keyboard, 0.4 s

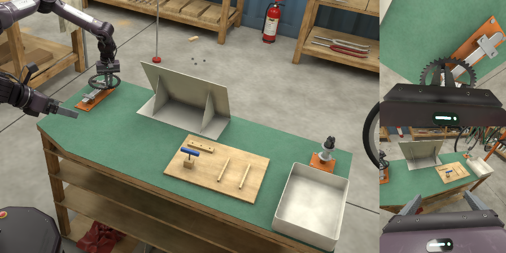R -333 732 1003, 66 59 46, 68 -20 -70, 110. L -328 1084 1721, 0 100 0, -97 0 -24, 9. Base. Camera 1992, 4 61 79, 100 -7 0

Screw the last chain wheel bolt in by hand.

L> z23
